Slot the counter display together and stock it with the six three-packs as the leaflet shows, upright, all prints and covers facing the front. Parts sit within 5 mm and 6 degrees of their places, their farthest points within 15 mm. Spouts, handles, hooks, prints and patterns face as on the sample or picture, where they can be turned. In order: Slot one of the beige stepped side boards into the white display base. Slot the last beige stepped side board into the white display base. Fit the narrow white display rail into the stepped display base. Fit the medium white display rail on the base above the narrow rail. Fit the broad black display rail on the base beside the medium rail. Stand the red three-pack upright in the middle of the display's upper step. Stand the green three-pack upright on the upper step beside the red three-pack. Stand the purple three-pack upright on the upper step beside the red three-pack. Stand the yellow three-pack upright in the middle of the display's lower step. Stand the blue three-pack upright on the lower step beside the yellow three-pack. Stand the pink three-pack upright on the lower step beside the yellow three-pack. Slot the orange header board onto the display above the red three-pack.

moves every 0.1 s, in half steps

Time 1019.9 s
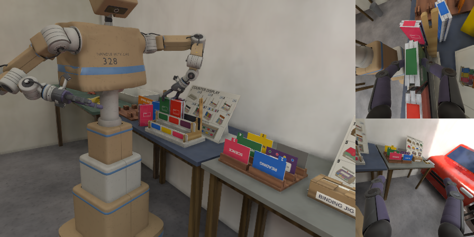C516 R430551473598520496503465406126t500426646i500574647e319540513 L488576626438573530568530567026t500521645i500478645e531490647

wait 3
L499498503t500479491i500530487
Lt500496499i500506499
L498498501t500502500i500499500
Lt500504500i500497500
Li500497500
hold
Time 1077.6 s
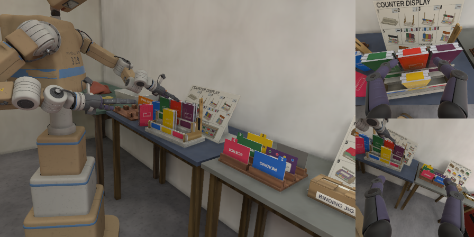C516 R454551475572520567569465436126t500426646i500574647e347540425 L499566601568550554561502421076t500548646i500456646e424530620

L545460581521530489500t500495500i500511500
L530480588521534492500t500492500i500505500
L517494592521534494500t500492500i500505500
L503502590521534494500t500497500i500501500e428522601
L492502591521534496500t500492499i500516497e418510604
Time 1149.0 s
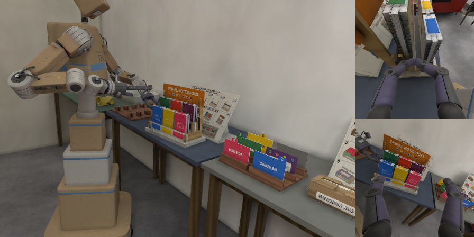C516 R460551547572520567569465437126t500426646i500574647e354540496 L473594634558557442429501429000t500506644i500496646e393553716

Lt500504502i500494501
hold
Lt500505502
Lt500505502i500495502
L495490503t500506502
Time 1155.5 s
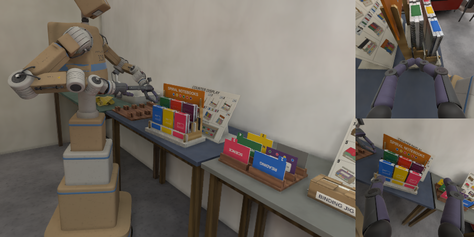C516 R460551547572520567569465437126t500426646i500574647e354540496 L470585646557558442427503432000t500508646i500495647e396538732

L512522425494494501500
L508516445496494502500i500505497
L502508472
Lt500497499
Li500505498
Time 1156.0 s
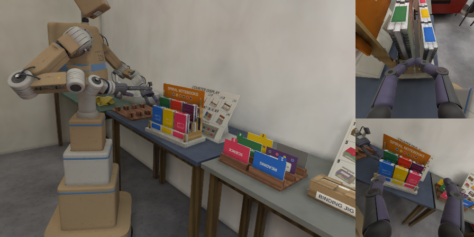C516 R460551547572520567569465437126t500426646i500574647e354540496 L473589634558557442429501429000t500508646i500495646e400545722

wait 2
Li500505498
hold
Lt500498499
Li500504498
L499502503
L499506503
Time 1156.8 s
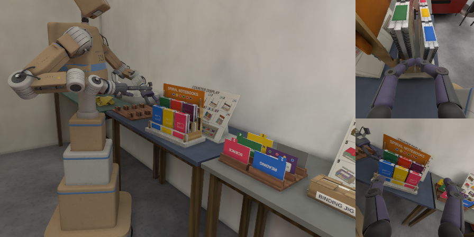C516 R460551547572520567569465437126t500426646i500574647e354540496 L473589634558557443429501429000t500508646i500495646e400545722

L499508503497500499500
L499506503
L497506504
L497508504
L498508501
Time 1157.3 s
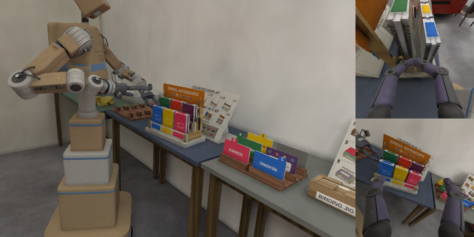C516 R460551547572520567569465437126t500426646i500574647e354540496 L473592635558557442429500429000t500508646i500495646e399546722

L498506501
L498504501
L498504501
L496506502
L496508502t500486493i500521488
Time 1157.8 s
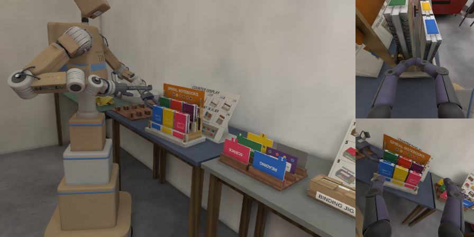C516 R460551547572520567569465437126t500426646i500574647e354540496 L473593635559556442429500429000t500507645i500495646e398547721

L498512501t500476485i500536475
L498512501t500481489i500530481
L498512501t500486493i500525487
L499512498i500523487
L503512496t500488495i500522489
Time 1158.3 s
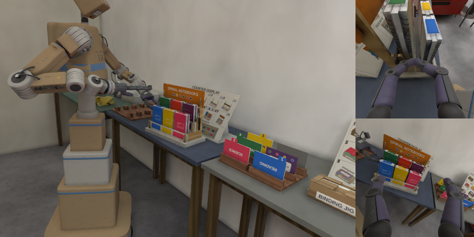C516 R459551547572520567569465437126t500426646i500574647e354540496 L473594634559556441429500429000t500506644i500495646e398548721

L504512496t500492497i500516493
Lt500496499i500510496
Li500510497
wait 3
L502504499500500500500
L500498500
L500498500500500500500
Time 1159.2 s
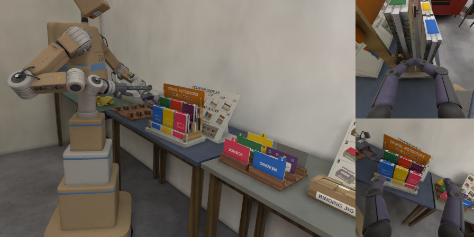C516 R460551547572520567569465437126t500426646i500574647e354540496 L473593634559555441429500429000t500507645i500497647e398548721

Li500508496
Lt500494498i500510495
Lt500494498i500509496
L498498501i500510496
L491484509
L481468516
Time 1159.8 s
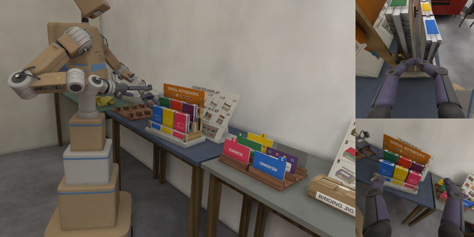C516 R460551547572520567569465437126t500426646i500574647e354540496 L472592635559556441429500429000t500507646i500495647e397547722

L477456521i500510495e494476532
L476452523t500493497i500512494e495472534
L486446525500502496500t500492496i500513493e496470533
L496442524501506493500t500491496i500514493
L514430529499508489500t500490496i500515492
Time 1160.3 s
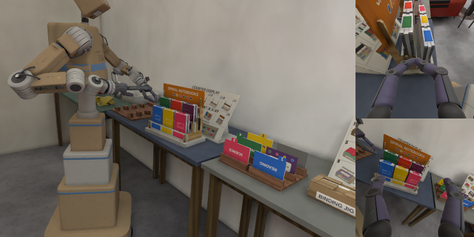C516 R460551547572520567569465437126t500426646i500574647e354540496 L468579641559554441428502430000t500507646i500496647e396540731

L526420534497510486500t500489495i500516491
L535422534492506488500t500491496i500513493
L536428531487498491500t500498499i500505498
L527448527487492496500i500504498
L516466523487492497500t500499499
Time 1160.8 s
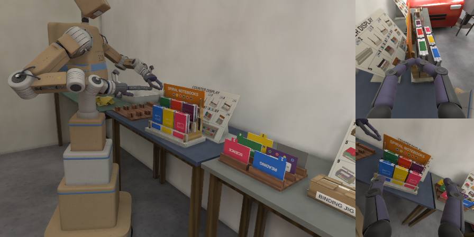C516 R460551547572520567569465437126t500426646i500574647e354540496 L477561649563544436428504431000t500508646i500495647e396532737

L505482515
hold
L498498501500498500500
hold
hold
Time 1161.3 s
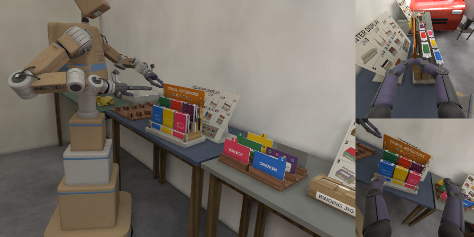C516 R460551547572520567569465437126t500426646i500574647e354540496 L478559651565542437429502429000t500508646i500495647e395531738

Li500504498
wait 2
L499498498
L503496496
L505496493
L507496492
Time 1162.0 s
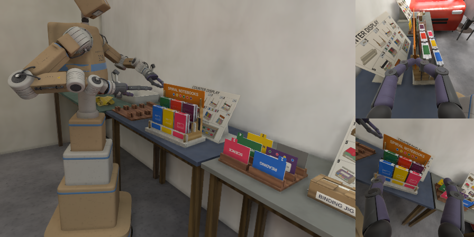C516 R460551547572520567569465437126t500426646i500574647e354540496 L479559650565542436429502429000t500508646i500495647e396532737

L507496492
L505496493
L505498493
L504498494
L504498494
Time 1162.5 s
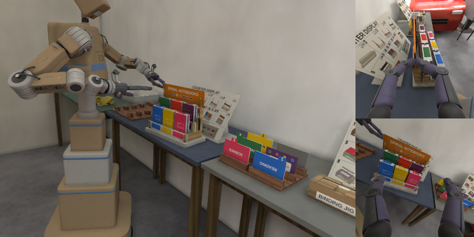C516 R460551547572520567569465437126t500426646i500574647e354540496 L481559648565542436429502429000t500508646i500496646e399532735

L504496491t500496498i500508497
L504498491t500496498i500508497
Lt500496498i500507497
Lt500494498i500508496
Lt500493497i500509495
Li500512495
Lt500494498i500509497
L499496498t500494498i500508497
Lt500493498i500510496
Lt500494498i500509496
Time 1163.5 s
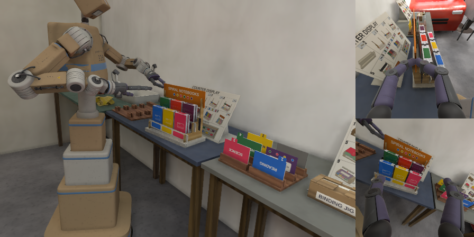C516 R460551547572520567569465437126t500426646i500574647e354540496 L482559647565542437429502429000t500507646i500497646e400533734

R504506500501498502500t500505500i500495500 Li500508497
R515522499504496503500 Lt500494498i500509496
R524534499505496502500 Lt500493497i500511495
R529536499504496504500t500504500i500496500 Lt500494498i500509496
R528536502503494505500i500496500 Lt500495497
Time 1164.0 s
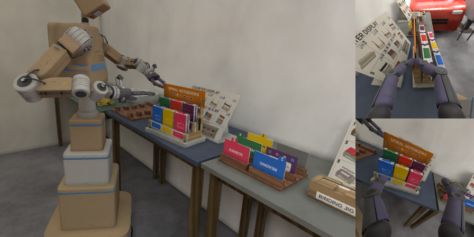C516 R465557548569519570572468438120t500431646i500568647e360543495 L482559647565542437429502429000t500507646i500497646e400533734

R526536507504494507500t500503500i500496500 Lt500494497i500510495
R527538513504496507500t500503500i500496500
R525536519502498508500t500503500i500496500 Lt500494498i500509496
R521532523500498509500t500503500i500496500 Lt500494498
R519530529500500509500t500503500i500496500 Lt500493497i500510495
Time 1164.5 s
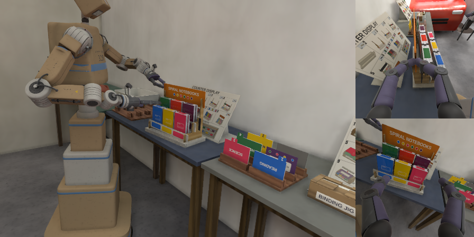C516 R472567552565522573576475440108t500437646i500561647e371548495 L482559647565542437429502429000t500507646i500496646e400533734

R516528532498500510500t500503500i500496500 Lt500494497i500510496
R513526536498500510500t500503500i500496500 Li500508496
R511524539498502510500t500503500i500496500 Lt500493497i500510495
R507524541496502511500t500503500i500496500 Li500512495
R505522542496502511500t500503500i500496500 Lt500494498i500509496
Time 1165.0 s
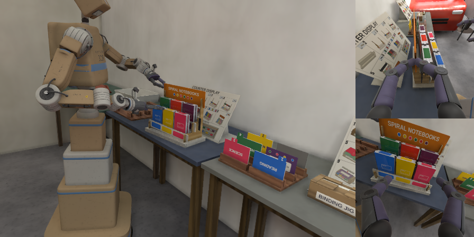C516 R475575562563529572577481440098t500441646i500556647e377553499 L482559647565542437429502429000t500506646i500497646e400533734

R504520543498502510500t500497500i500496500 Lt500494498
R502518544498504510500i500496500 Lt500493497i500510495
R498518546496504511500i500496500 Lt500494497i500509496
R498516546496504509500i500496500
R496516547496504509500i500496500 Lt500494497i500510495
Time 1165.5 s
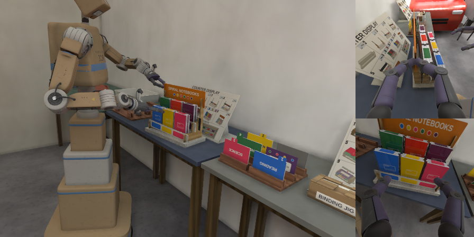C516 R476581574563536569577486438095t500439647i500550647e380558507 L482559647565542437429502429000t500507646i500496646e400533734

R496516545498504510500i500496500 Lt500492497i500511495
R494516546498504510500i500496500 Lt500494497i500509496
R493516544497504508500i500496500 Lt500494498
R491516545496506509500i500495500 Lt500493497i500510495
R491516545496506511500 Lt500494498i500510496
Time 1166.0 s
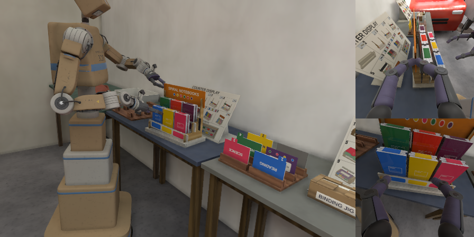C516 R475587586562543565575491435090t500438647i500545647e381563517 L482559647565542437429502429000t500506646i500497646e400533734

R491516545498504510500i500495500 Li500508496
R489518546498504510500i500495500 Lt500494497i500510495
R488518544498504510500i500495500 Lt500493497i500512495
R487518542498504510500i500495500 Lt500494497i500510496
R489518541498504510500i500495500
